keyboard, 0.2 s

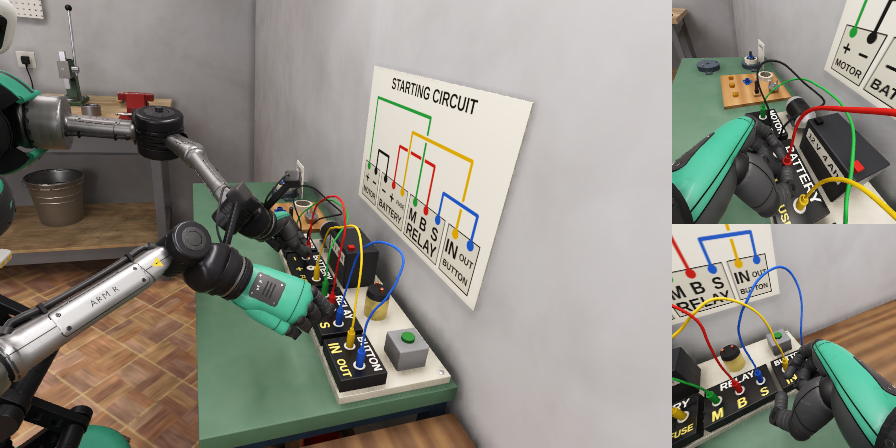R -11 381 521, 28 74 61, 91 0 -41, 9, tips 18 30 106, 18 64 108, 6 43 74, -10 40 66, -21 39 60. L -19 401 741, 66 74 14, 22 -1 -98, 2, tips 18 -33 108, 19 -54 109, 6 -45 63, -11 -43 56, -22 -42 51. Base. Camera 482, 4 41 91, 100 -9 0

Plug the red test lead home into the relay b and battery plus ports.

R> d1 r1 L> x2 thumb 0 5 2 index -1 -4 3
